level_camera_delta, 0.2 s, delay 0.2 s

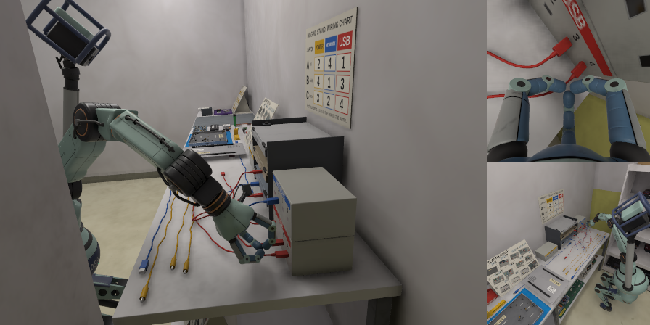R 25 397 568, 59 80 5, 41 -25 -88, 8, tips 0 -13 132, 10 5 131, -9 5 131. Base. Camera 448, -2 31 95, 100 6 0

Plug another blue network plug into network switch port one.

R452468546482474511513t500495501i507504501m493504501 B500500500
